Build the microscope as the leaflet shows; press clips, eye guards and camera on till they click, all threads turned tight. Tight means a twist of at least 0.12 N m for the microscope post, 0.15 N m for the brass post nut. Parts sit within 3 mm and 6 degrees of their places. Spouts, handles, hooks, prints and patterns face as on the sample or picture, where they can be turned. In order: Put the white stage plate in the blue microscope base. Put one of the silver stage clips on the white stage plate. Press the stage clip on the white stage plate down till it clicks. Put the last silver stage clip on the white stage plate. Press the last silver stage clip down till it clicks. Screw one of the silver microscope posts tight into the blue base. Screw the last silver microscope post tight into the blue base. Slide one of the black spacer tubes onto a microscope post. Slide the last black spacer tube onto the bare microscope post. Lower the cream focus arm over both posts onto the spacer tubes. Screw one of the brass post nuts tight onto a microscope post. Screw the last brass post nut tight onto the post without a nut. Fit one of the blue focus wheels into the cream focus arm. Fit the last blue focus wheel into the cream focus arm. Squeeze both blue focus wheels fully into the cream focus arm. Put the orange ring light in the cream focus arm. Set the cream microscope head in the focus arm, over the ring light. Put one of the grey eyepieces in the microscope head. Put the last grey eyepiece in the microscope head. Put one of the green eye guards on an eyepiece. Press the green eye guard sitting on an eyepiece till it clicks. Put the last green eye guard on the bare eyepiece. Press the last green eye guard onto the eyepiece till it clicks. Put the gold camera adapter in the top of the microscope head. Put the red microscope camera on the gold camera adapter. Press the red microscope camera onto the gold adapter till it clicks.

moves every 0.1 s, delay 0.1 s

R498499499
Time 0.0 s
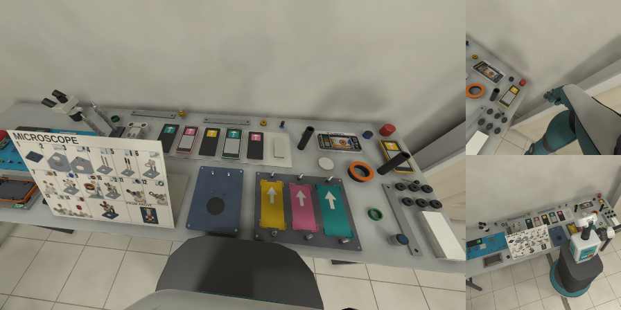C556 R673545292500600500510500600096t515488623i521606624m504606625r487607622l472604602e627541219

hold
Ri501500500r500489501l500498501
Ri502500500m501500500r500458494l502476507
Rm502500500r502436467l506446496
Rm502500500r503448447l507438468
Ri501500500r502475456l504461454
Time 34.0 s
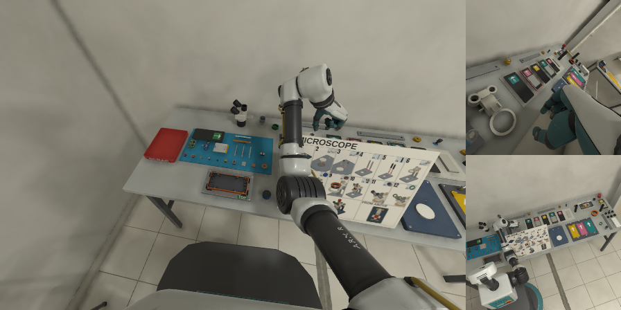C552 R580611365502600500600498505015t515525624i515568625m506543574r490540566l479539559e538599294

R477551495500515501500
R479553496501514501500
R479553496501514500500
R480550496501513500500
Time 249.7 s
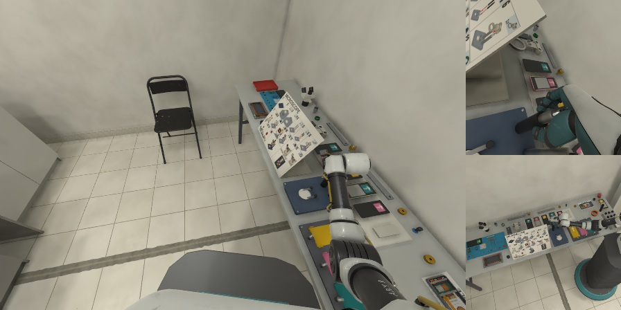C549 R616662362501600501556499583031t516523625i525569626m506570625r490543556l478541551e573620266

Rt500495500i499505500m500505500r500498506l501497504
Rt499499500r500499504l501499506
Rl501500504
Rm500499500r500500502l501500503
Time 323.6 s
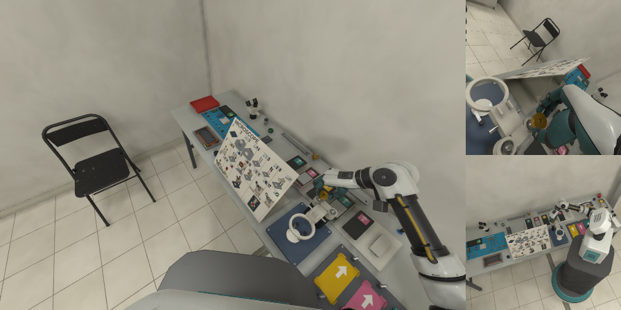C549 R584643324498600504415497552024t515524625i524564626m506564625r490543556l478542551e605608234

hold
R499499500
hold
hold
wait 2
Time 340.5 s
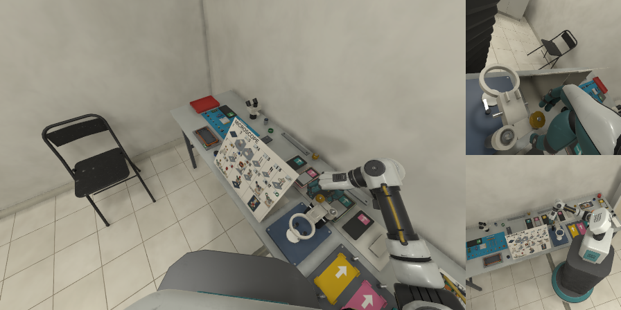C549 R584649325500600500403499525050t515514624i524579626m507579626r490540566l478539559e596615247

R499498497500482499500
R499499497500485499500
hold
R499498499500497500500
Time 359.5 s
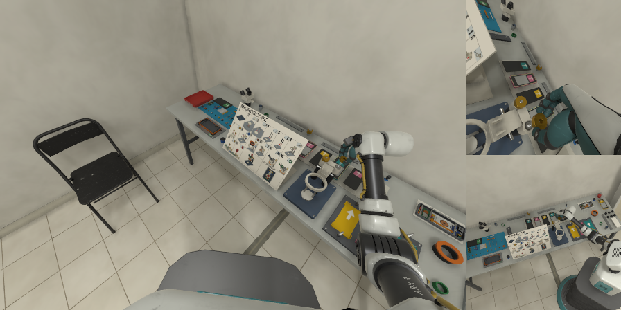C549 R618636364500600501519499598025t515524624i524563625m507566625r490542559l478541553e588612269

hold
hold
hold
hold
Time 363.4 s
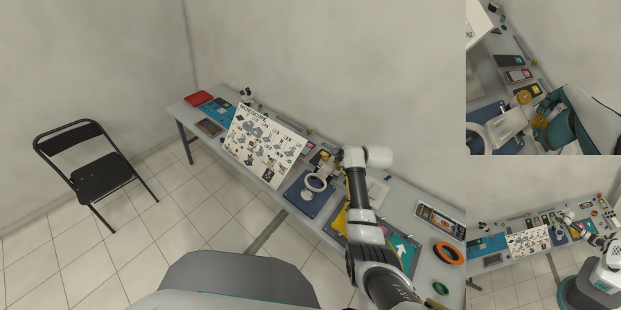C549 R617648364506600506534492594024t515525624i524563625m507566625r490543556l478542551e579618264

R499499500500522500500
R500499500500521500500
R499499499500521500500
R499499499500521500500
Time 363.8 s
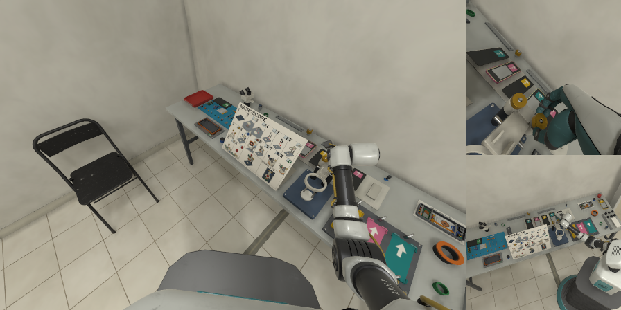C549 R617648364507600504556492582024t514525624i524563625m507566625r490543556l478542551e575619267

R500499499500521500500
R500499500500520499500
R499499499500513499500
hold
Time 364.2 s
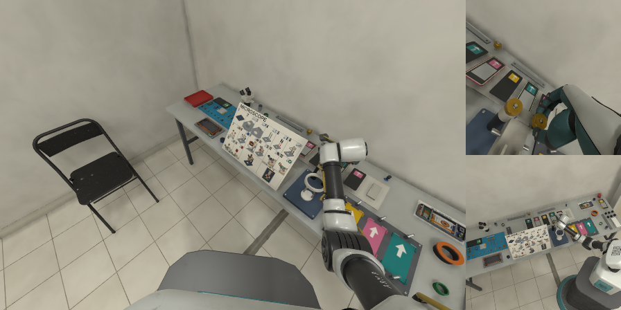C549 R617648364508600502576492564024t515525624i524563625m507566625r490543556l478542551e569619272

Rt503511498
hold
hold
R499500498500500501500t501506499i499497499m500497499
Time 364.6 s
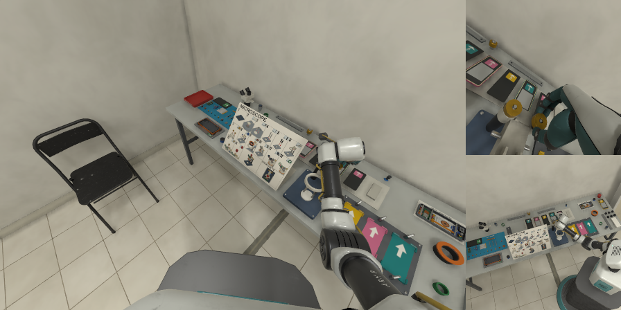C549 R617648364508600502577492563024t515525624i524563625m507566625r490543556l478542551e568618273

R499501497500500502500t499500500i500499500m500500501
R501501499499500503500t499498500i500502500m500502500
R503501501499500503500t499496500i500504500m500504500
R505500503499500503500t500489500i500513499m500511499r500499502l500499501
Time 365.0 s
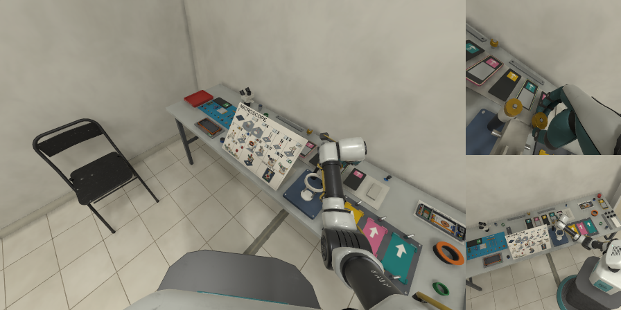C549 R618649363505600501578495563028t515523624i525565626m507567626r490543556l478542551e569618272

R506498504500500503500t500487500i499515500m500512500r500497503l501498505
R505498508500500503500t501488499i499511500r500499505l500499503
R503498512500500502500t500498500r500499503l501499505
R501498513t500503500r500501504l501499504
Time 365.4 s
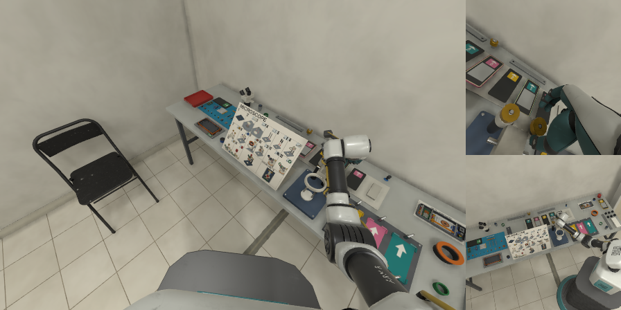C549 R620649366501600500578499563056t515509624i524579625m507579625r490541560l478540555e571615277

R502497512r500499505
R505497510t500508500r500499505l500499502
R508497507t500510500r500499503l500500501
R511497504t499512500l500500501
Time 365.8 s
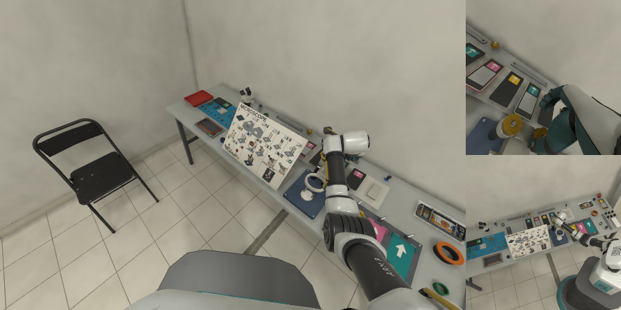C549 R621649371500600500578500563057t518507624i524580625m507580625r490540566l478539559e571611281

R513498500500500500500t497513500
R513498496t494512499
R512498492t492508499
R509498488t489505499
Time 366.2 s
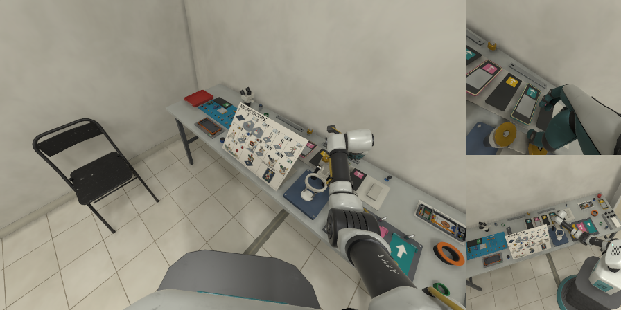C550 R625649371500600501578500562044t522520624i524580625m507580625r490540566l478539559e573609282

R505498487t489498500
R500499486t492493500
R496499487t495490501
R492500489t498489501
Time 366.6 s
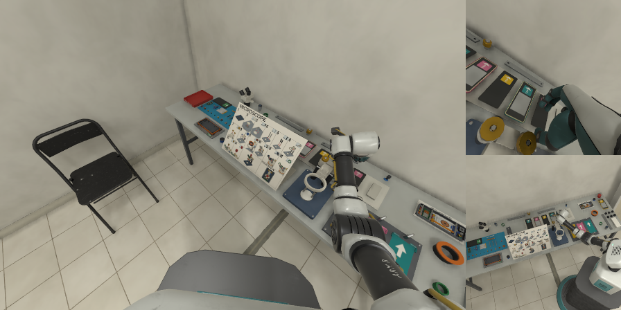C549 R627649367500600500578500563041t509524623i524580625m507580625r490540566l478539559e575612278

R490499492t501488501
R488499495t504489501
R487499497t506491501
R487498501t508494501
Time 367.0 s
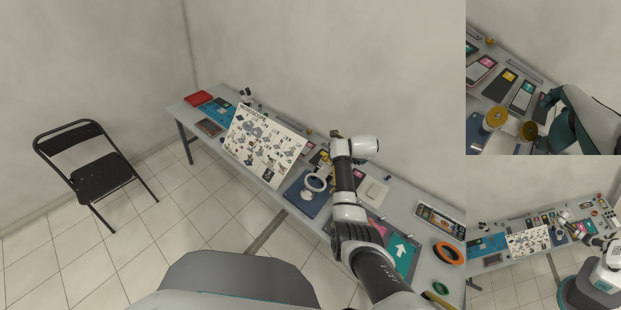C549 R624649365500600500578500563052t508513624i524580625m507580625r490540566l478539559e574614276

R489498504t508498500
R492497508t506501500
R494498509t505504500
R498498510t503505500
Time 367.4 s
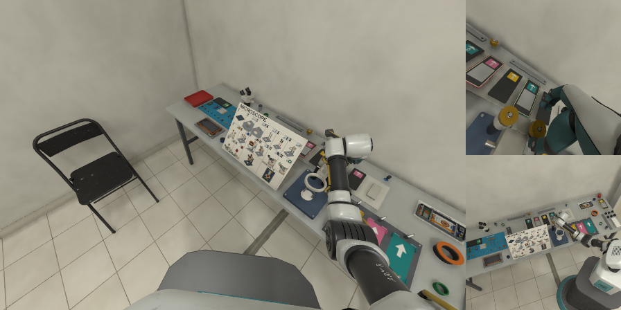C549 R620649367500600500578500563057t516507624i524580625m507580625r490540566l478539559e571614278

R501498509t502507500
R504497508t500507500
R507497506t498509500
R510498504t497510500
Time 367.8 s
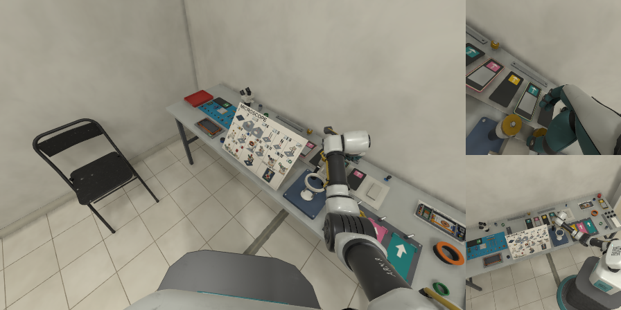C549 R621649371500600500578500563055t520509625i524580625m507580625r490540566l478539559e571611281

R512498500t496510499
R512498496t493509499
R511498492t491506499
R510498489t489503500
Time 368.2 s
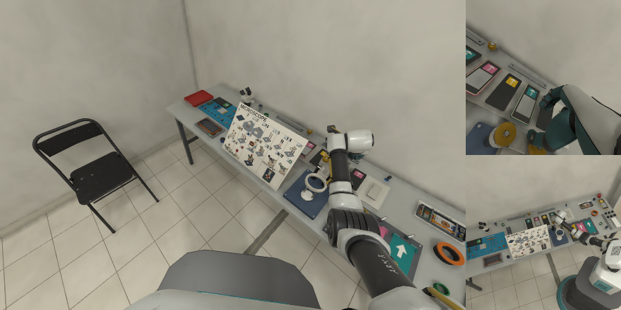C550 R625649371500600501578500562043t522521624i524580625m507580625r490540566l478539559e573609281

R506498486t488497500
R500500485t491493500
R496500486t494490501
R492501489t498488501
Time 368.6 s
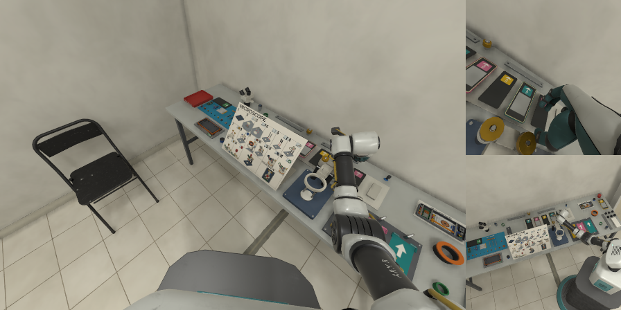C549 R627649367500600501578499563041t509523623i524580625m507580625r490540566l478539559e575612278

R490500491t501488501
R488500494t504489501
R488498497t506492501
R487499501t507496501
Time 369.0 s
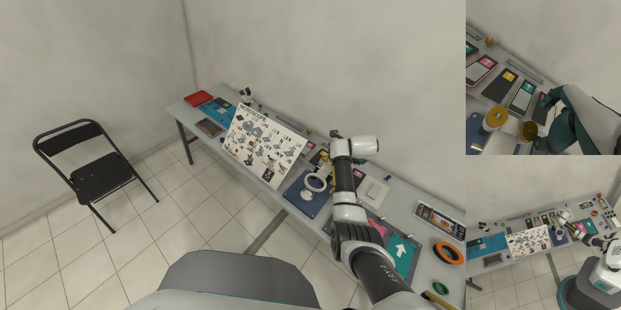C549 R623649365500600500578500563055t509510624i524580625m507580625r490540566l478539559e574614275

R489498504t507499500
R491498507t506502500
R494498509t505504500
R498498509t503506500
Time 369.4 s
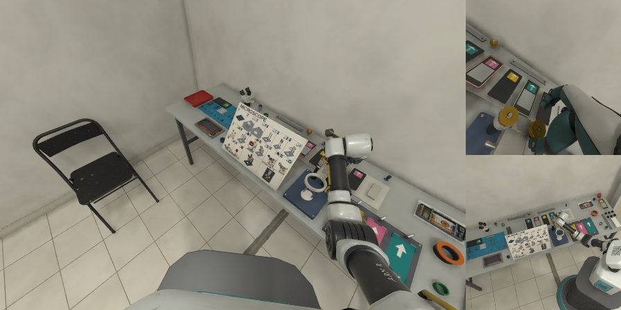C549 R620649367500600500578500563057t516507624i524580625m507580625r490540566l478539559e571614278

R501498509t502507500
R505497508t500508500
R507498507t499509500
R510498504t498510500
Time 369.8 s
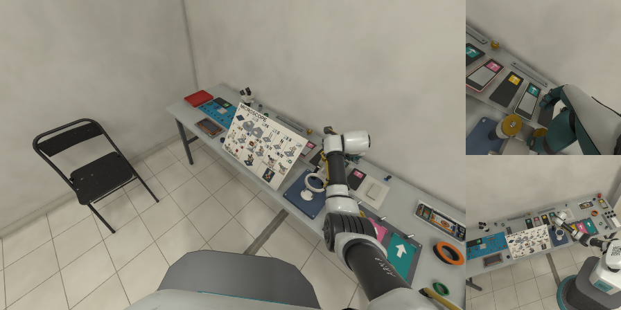C549 R622649371500600500578500563055t520509625i524580625m507580625r490540566l478539559e571611281

R511498500t496510499
R512498496t494507499
R511498492t492506499
R509498488t490502500
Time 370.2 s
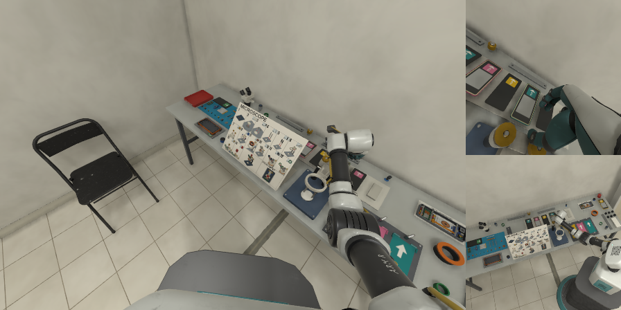C550 R625649371500600501578500562043t521522624i524580625m507580625r490540566l478539559e574609281

R505499486t489497500
R500500486t491492500
R497500487t494489501
R496500491t497487501
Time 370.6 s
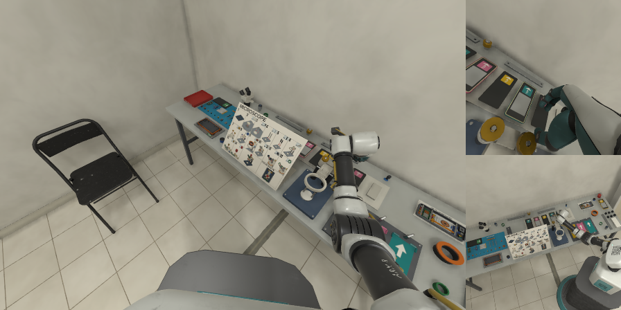C549 R627649368500600501578499563040t511524623i524580625m507580625r490540566l478539559e574611279

R496500495t501487501
Rt503488501
Rt505491501
Rt507493501
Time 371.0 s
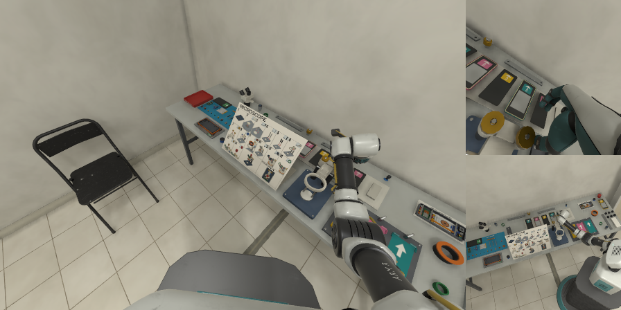C549 R626649366500600500578499563053t508512624i524580625m507580625r490540566l478539559e575612277

Rt508496501
Rt510498501
Rt510500501
R496499499t511501500
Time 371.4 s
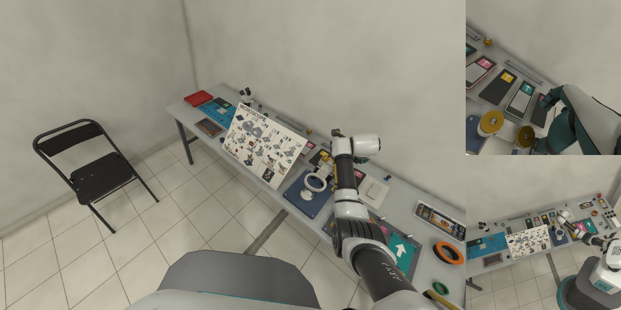C549 R627649366500600500578500563055t509509624i524580625m507580625r490540566l478539559e575612277

R493499497t512502500
R489499496t512502500
R486499497t512502500
R485499500t512502500
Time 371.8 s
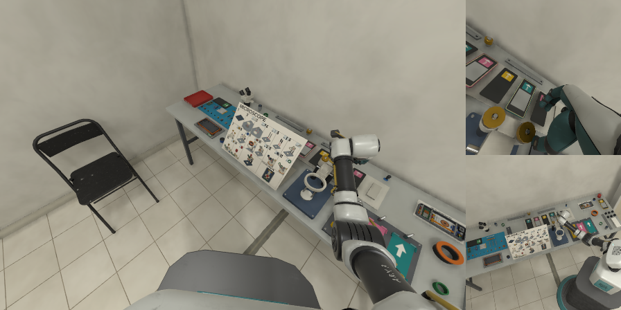C549 R625649365501600500578500563053t512512624i524580625m507580625r490540566l478539559e574613276

R486499504t512503500
R489498507t510506500
R492498510t506508500
R496498510t502509500
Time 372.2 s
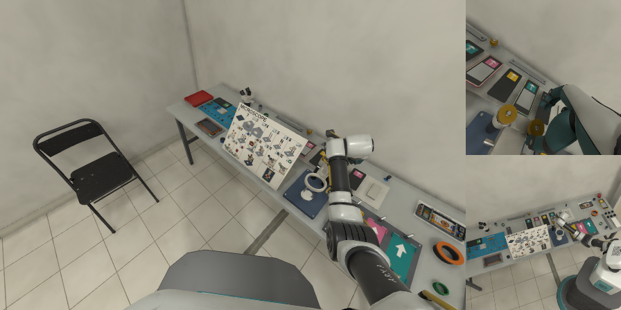C549 R621649366500600500578500563055t522510624i524580625m507580625r490540566l478539559e573615276

R499499509t499507500
R502498508t497506500
R505498507t495504500
R507497506t494503500
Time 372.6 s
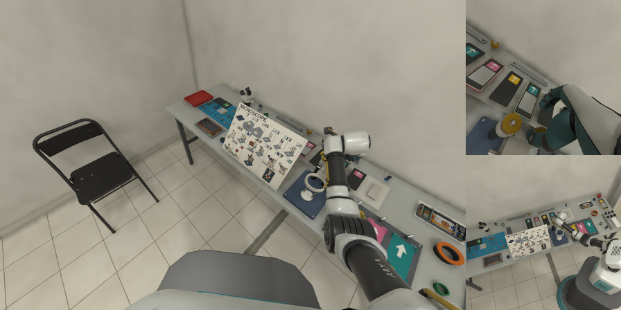C549 R621649370500600500578500563049t523516624i524580625m507580625r490540566l478539559e571611280

R510498503t492503500
R510499499t492500500
R510498495t491500500
R510498491t489499500
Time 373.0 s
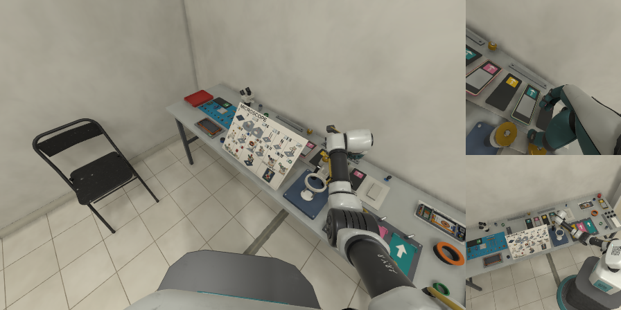C550 R625649371500600501578500562045t522519624i524580625m507580625r490540566l478539559e573609282

R508498487t487497500
R504499485t488493500
R498501485t491490500
R494500487t496487500
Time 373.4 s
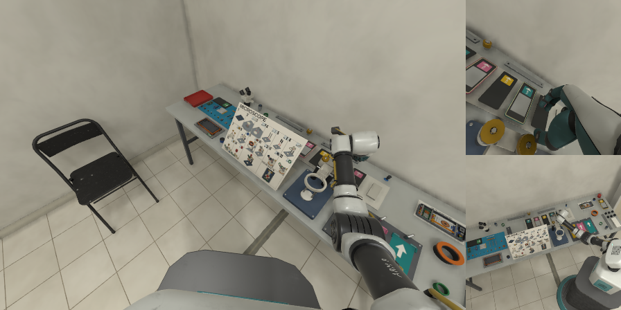C549 R627649367500600501578499563043t509522624i524580625m507580625r490540566l478539559e575611278

R491499490t499488500
R489499493t503491500
R488499496t505494500
R489499498t506498500
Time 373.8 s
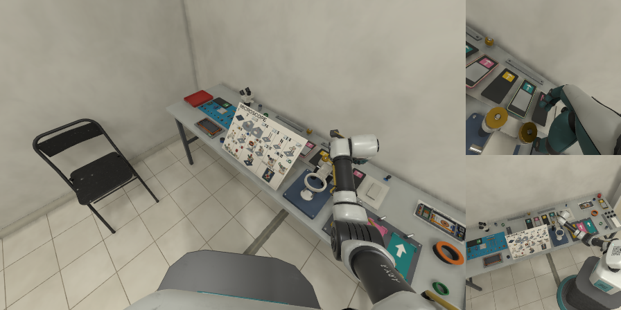C549 R624649365500600500578499563055t508510624i524580625m507580625r490540566l478539559e575614276

R489498502t506500500
R490498505t506503500
R492498508t505504501
R495498509t504506501
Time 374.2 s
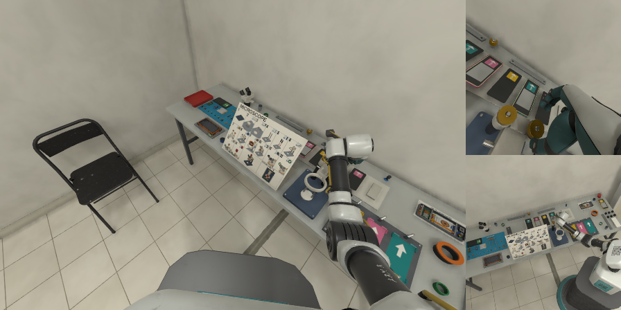C549 R621649366500600500578500563057t514507624i524580625m507580625r490540566l478539559e572614277

R499497510t503507501
R502497509t502508500
R506498508t501510500
R509498506t499511499
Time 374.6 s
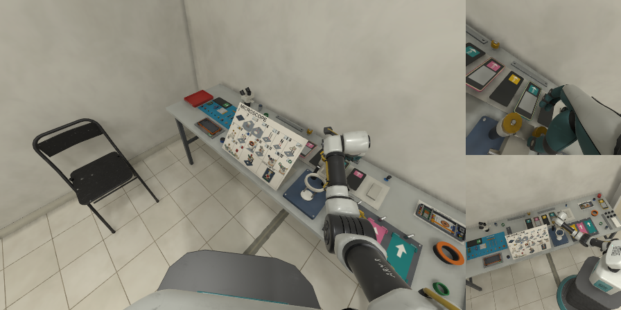C549 R621649370500600500578500563056t518508625i524580625m507580625r490540566l478539559e571612280

R511497503t498511499
R512497499t495509499
R511498495
R510498491t492503500
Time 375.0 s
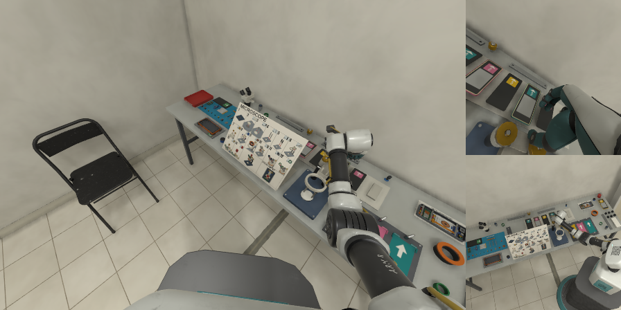C549 R625649371500600501578500563044t522520624i524580625m507580625r490540566l478539559e573609282

R508498488t490499500
R504499486t490495500
R499500486t492491501
R493500486t495489501
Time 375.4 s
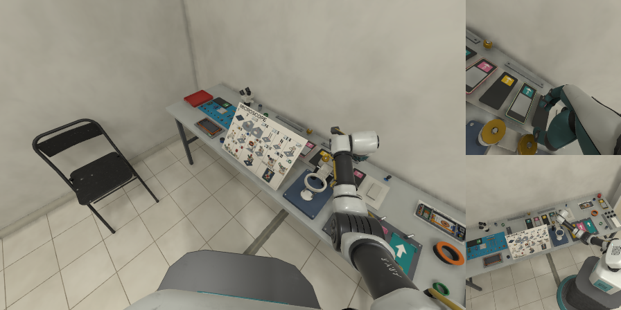C549 R627649368500600501578499563039t512525623i524580625m507580625r490540566l478539559e575611279

R484499488t498486501
R480500490500497500500t501486501
R482500494500490500500t505486501
R488499496500483500500t509490501
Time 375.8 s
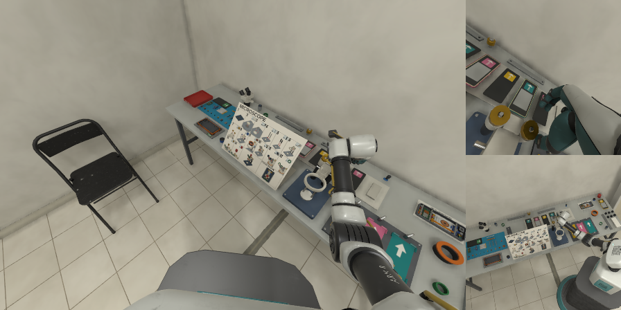C549 R622649365500600501575499566053t509511624i524580625m507580625r490540566l478539559e573615274

R494498497500479500500t506499500
R496499497500479500500t503504500
R496498497500479500500t501506500
R496498497500479500500
